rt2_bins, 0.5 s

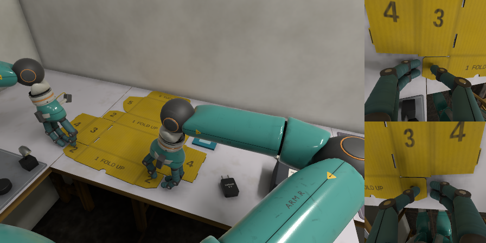R 437 -129 18, 6 20 -98, -23 -95 -21, 19, tips 0 -19 145, 12 17 145, -12 17 145. L 515 194 19, -4 -20 -98, -22 -95 20, 19, tips 0 19 146, 12 -17 146, -12 -17 146. Base. Camera 45 -250 537, 77 13 -62, 18 -98 2

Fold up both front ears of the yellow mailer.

0 129 133 130 128 128 128 212 128 128 128 128 129 129 128 129 129 127 124 129 128 128 128 213 128 128 128 128 127 128 128 127 128 128 128 128
